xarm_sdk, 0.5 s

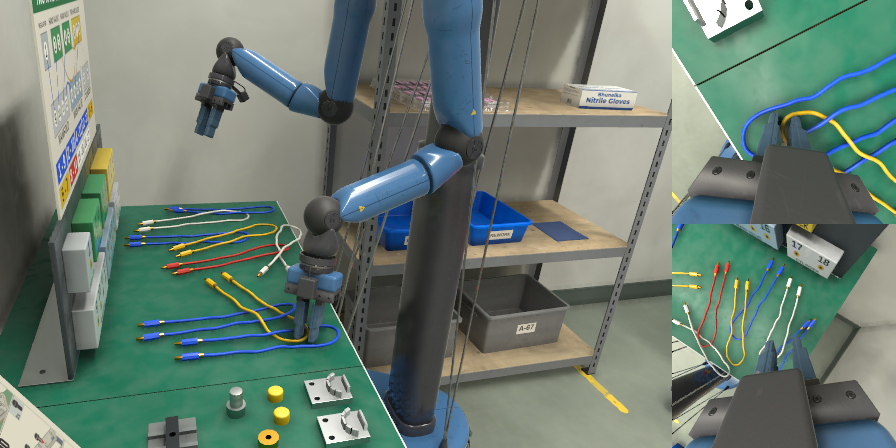R 431 -335 239, 34 30 -89, 67 -75 0, 24. L 294 305 15, 15 21 -97, 82 -58 0, 18. Base. Camera 528 1146 613, -29 -87 -39, -96 28 7
right.set_servo_cartesian([430.9, -334.5, 239.3, 179.8, -26.9, 41.9])
right.set_gripper_position(217)
left.set_servo_cartesian([293.7, 304.5, 15.3, -179.9, -15.1, 54.7])
left.set_gripper_position(160)
base.move(0.0, 0.0, 0.0)

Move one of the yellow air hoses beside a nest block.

right.set_servo_cartesian([430.9, -334.6, 239.3, 179.8, -26.9, 41.9])
left.set_servo_cartesian([293.8, 304.5, 15.0, -179.8, -15.0, 54.6])
left.set_gripper_position(0)
base.move(0.1, 0.0, 0.0)
